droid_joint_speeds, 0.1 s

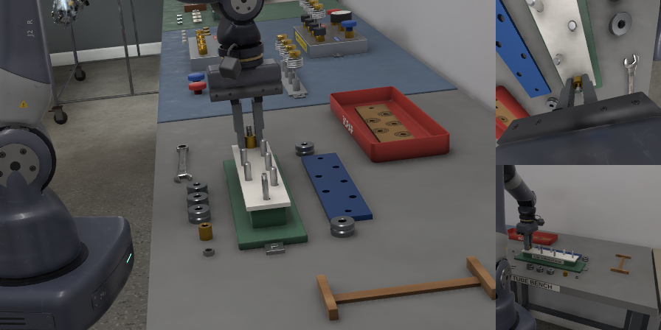R joints -28 16 101 0 63 -77, 375 170 59, 0 0 -100, -96 -27 0, 17. Torso joints 399. Base. Camera 620 -1034 454, -19 92 -34, 98 17 -9

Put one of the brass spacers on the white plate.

[0.00, 0.00, 0.00, 0.00, 0.00, 0.00, 0.72, 0.000, 0.000, 0.000, 0.00]
